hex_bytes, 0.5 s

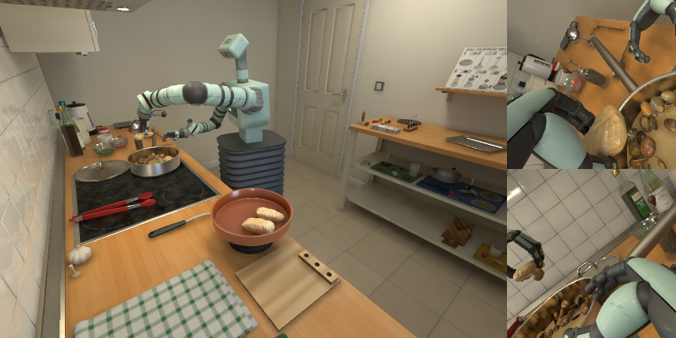R -480 434 1288, 1 10 -99, -100 0 -1, 46, tips 13 10 104, 18 69 105, 3 69 105. L -550 364 1149, -17 98 -12, 57 0 -82, 30, tips 12 -13 104, 17 -56 105, 4 -56 105. Base. Camera 1437, 0 44 90, 100 1 0

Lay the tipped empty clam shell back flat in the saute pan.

86385190067E8048306D78008008008008008008008008008108638727BC7F7646CEB800800800800800800800800800800800800
